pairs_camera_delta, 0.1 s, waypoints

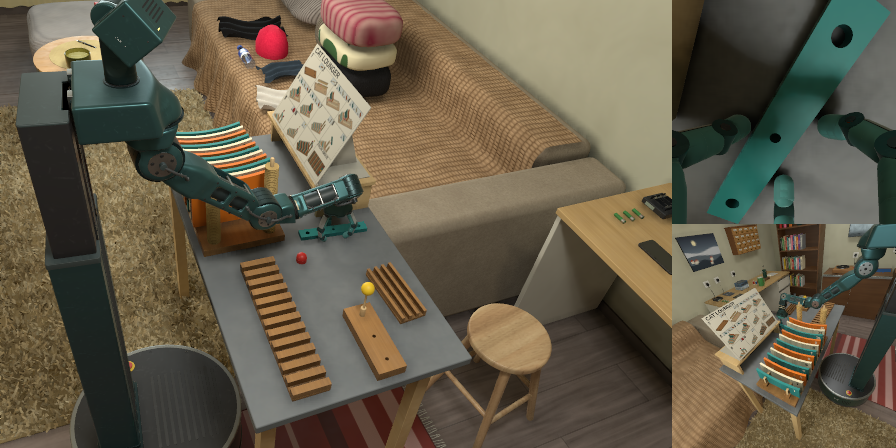R -10 23 1844, -11 74 66, 32 65 -69, 63, tips 0 -40 152, 35 20 152, -35 20 152. Base. Camera 2014, 11 -74 -66

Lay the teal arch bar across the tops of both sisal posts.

position x=-1 y=+2 z=+2 rotation rx=-0.2 ry=+0.4 rz=+0.4 grip=-17 thumb thumb_x=+0 thumb_y=+9 thumb_z=+0 index index_x=-9 index_y=-5 index_z=+0 middle middle_x=+9 middle_y=-5 middle_z=+0 | base forward=+0 left=+0 turn_left=+0.0
